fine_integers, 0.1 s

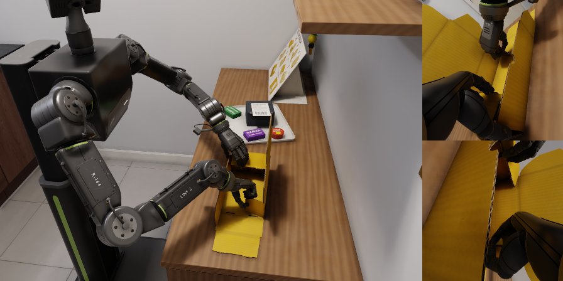R 536 -84 29, 45 -32 -84, 61 79 3, 0, tips 13 30 91, 16 42 92, 5 38 50, -8 36 47, -18 35 43. L 471 96 66, 22 4 -98, -66 74 -12, 66, tips 12 -2 104, 17 -78 105, 5 -83 105, -12 -75 102, -23 -76 91. Base. Camera 526 -858 801, -12 82 -56, 99 13 -2
53590,-8362,2860,8430,24347,-2121,0,1277,3040,9063,1614,4151,9165,533,3838,5022,-834,3574,4716,-1819,3477,4255,47095,9615,6632,-10507,27266,-627,6615,1234,-209,10426,1741,-7845,10536,507,-8323,10495,-1177,-7520,10220,-2278,-7628,9100,0,0,0

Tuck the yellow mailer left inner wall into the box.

53739,-8633,1997,8489,24381,-2242,0,1939,5381,7440,2219,2086,7106,533,3777,5248,-854,3509,4706,-1788,3479,4244,47636,10908,6394,-7738,27542,-607,5179,1244,-179,10425,1719,-7686,10595,103,-6426,10348,-1131,-7032,10243,-2280,-7809,9088,3,3,-1
